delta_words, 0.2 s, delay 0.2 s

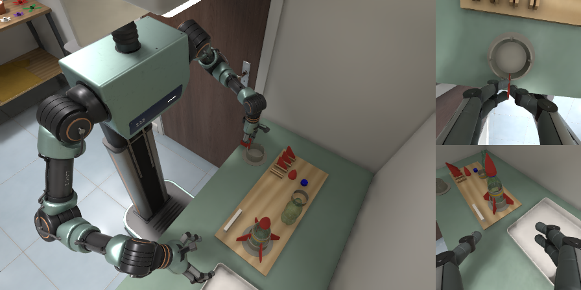R -17 842 230, 64 74 20, 30 0 -95, 90, tips 0 -54 145, 12 53 147, -12 53 147. L 179 969 792, 2 100 4, -54 4 -84, 0, tips 0 8 145, 12 -6 146, -12 -6 146. Base. Camera 1060, 3 79 62, 100 -3 0

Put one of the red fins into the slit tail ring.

R tipaway 0 open 1t500500500i500500500m500500500 L right 1 down 28 near 1 tipaway 0t500477487i500520490m500518490 B500500500
